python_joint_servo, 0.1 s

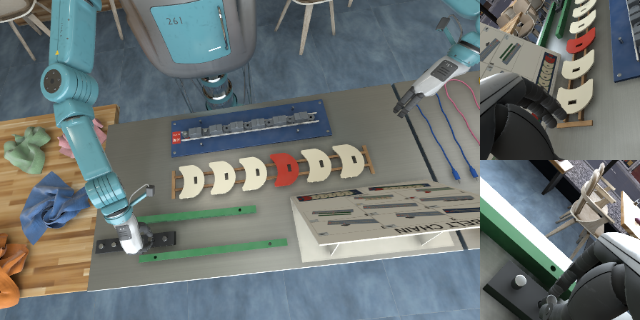R joints 72 18 -76 41 51 -45 32, 689 -214 47, 0 0 -100, 100 0 0, 3, tips 15 32 124, 16 57 126, 6 43 71. L joints 52 78 -49 58 121 -78 -83, 416 572 154, 0 0 -100, -58 81 0, 56, tips 15 -11 124, 21 -82 126, 4 -83 125. Torso joints 370. Base. Camera 755 119 736, -38 -5 -93, 11 99 -10
right.servo_j([1.250, 0.314, -1.327, 0.717, 0.898, -0.777, 0.566])
right.gripper.move(0.003)
right.move_thumb(0.015, 0.032, 0.124)
right.move_index(0.016, 0.057, 0.126)
right.move_middle(0.006, 0.043, 0.071)
left.servo_j([0.907, 1.366, -0.855, 1.014, 2.105, -1.364, -1.445])
left.gripper.move(0.056)
left.move_thumb(0.015, -0.011, 0.124)
left.move_index(0.021, -0.082, 0.126)
left.move_middle(0.004, -0.083, 0.125)
torso.move(0.370)
base.move(0.000, 0.000, 0.000)

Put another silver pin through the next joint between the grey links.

right.servo_j([1.270, 0.387, -1.326, 0.899, 0.856, -0.875, 0.659])
right.gripper.move(0.000)
right.move_thumb(0.015, 0.038, 0.123)
right.move_index(0.017, 0.050, 0.124)
right.move_middle(0.006, 0.043, 0.068)
left.servo_j([0.907, 1.366, -0.855, 1.015, 2.105, -1.364, -1.444])
